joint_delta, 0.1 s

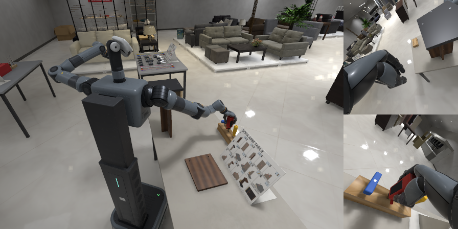R joints 33 46 -38 41 18 -52 82, 613 -626 892, 0 -11 -99, 41 -91 10, 38, tips 17 21 123, 26 73 125, 6 78 125, -14 68 121. L joints -1 96 25 119 109 -71 -2, 491 337 1302, -1 -1 -100, -82 57 0, 11, tips 17 -33 124, 25 -60 125, 6 -60 125, -14 -60 121. Torso joints 800. Base. Camera -708 -572 1799, 78 28 -56, 33 -94 -1

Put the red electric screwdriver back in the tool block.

R499502503505504496496493t500499500i500501500m500501500r500501500 L500499501499500499499501t500500500i500500500m500500500r499499500 B500500500
